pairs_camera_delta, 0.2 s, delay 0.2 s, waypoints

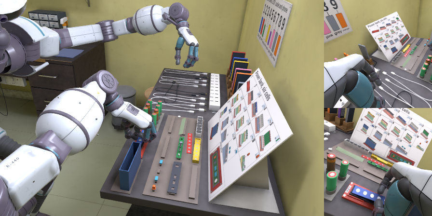R -79 120 897, 0 82 57, 96 16 -23, 6, tips 24 39 133, 27 76 136, 9 56 78. L 100 -221 1206, -25 93 28, -73 -37 57, 30, tips 21 -33 153, 30 -83 155, 6 -83 155. Base. Camera 578, 4 -87 -50

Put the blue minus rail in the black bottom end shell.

R: position x=+0 y=+7 z=+4 grip=-5 thumb thumb_x=+0 thumb_y=+5 thumb_z=-2 index index_x=+1 index_y=-4 index_z=-2 middle middle_x=+0 middle_y=+0 middle_z=+1 | L: position x=+0 y=+0 z=+0 rotation rx=+0.2 ry=-0.5 rz=-0.4 grip=+1 thumb thumb_x=+0 thumb_y=+0 thumb_z=+0 index index_x=+0 index_y=+0 index_z=+0 middle middle_x=+0 middle_y=+0 middle_z=+0 | base forward=+0 left=+0 turn_left=+0.0
